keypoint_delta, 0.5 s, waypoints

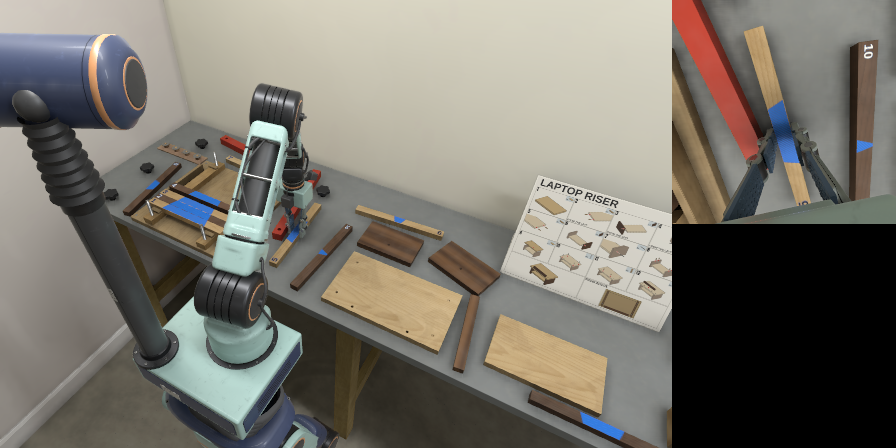R -110 964 1001, 1 100 -1, 91 -1 -42, 25. Base. Camera 991, 1 68 73, 100 -2 0

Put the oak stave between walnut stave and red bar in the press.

R488440507510500498489500501 B500500500
